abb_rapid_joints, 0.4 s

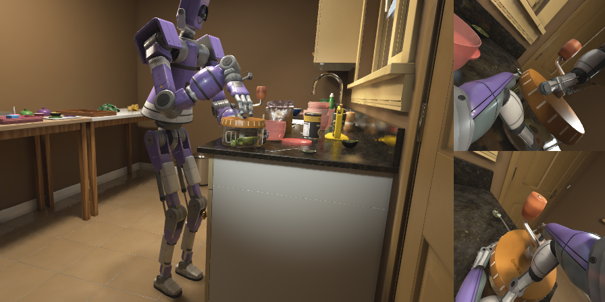R joints 40 22 -19 112 -6 -109 59, 496 -247 1014, 9 0 -100, 70 -71 6, 96, tips 32 -33 107, 19 126 109, -1 117 114, -13 131 105. L joints 35 -5 -47 69 -2 -7 98, 497 -234 952, 15 -97 -19, -99 -15 0, 96, tips 15 36 107, 21 -125 111, 4 -125 113, -13 -121 112. Torso joints 517. Base. Camera 1007 -1224 1099, -50 85 -19, 86 51 4
T_ROB_R: MoveAbsJ [39.8,21.8,-19.4,112.5,-5.5,-108.8,58.6], vmax, fine, tool0;
T_ROB_R: g_MoveTo 96.0;
T_ROB_R: Set_thumb [32.1,-33.2,107.2];
T_ROB_R: Set_index [19.4,126.5,108.6];
T_ROB_R: Set_middle [-0.7,116.7,113.7];
T_ROB_R: Set_ring [-13.5,130.8,104.6];
T_ROB_L: MoveAbsJ [34.9,-5.4,-47.1,68.6,-1.7,-6.7,97.6], vmax, fine, tool0;
T_ROB_L: g_MoveTo 96.0;
T_ROB_L: Set_thumb [15.2,35.6,106.8];
T_ROB_L: Set_index [21.0,-125.4,110.9];
T_ROB_L: Set_middle [4.0,-124.6,112.7];
T_ROB_L: Set_ring [-12.7,-121.1,112.4];
Set_torso [517.4];
Set_base [0.0,0.0,0.0];

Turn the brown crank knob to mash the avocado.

T_ROB_R: MoveAbsJ [37.1,22.2,-6.6,118.5,7.8,-102.5,56.4], vmax, fine, tool0;
T_ROB_R: Set_thumb [14.8,-36.4,106.0];
T_ROB_R: Set_index [20.8,129.2,107.0];
T_ROB_R: Set_middle [3.2,129.9,108.3];
T_ROB_R: Set_ring [-13.0,130.8,104.4];
T_ROB_L: MoveAbsJ [34.8,-5.7,-47.1,68.2,-1.7,-6.7,97.7], vmax, fine, tool0;
T_ROB_L: Set_thumb [15.5,33.2,108.4];
T_ROB_L: Set_index [21.1,-122.6,112.8];
T_ROB_L: Set_middle [4.9,-124.8,112.6];
T_ROB_L: Set_ring [-12.6,-119.3,113.3];
Set_base [-0.1,0.0,0.0];
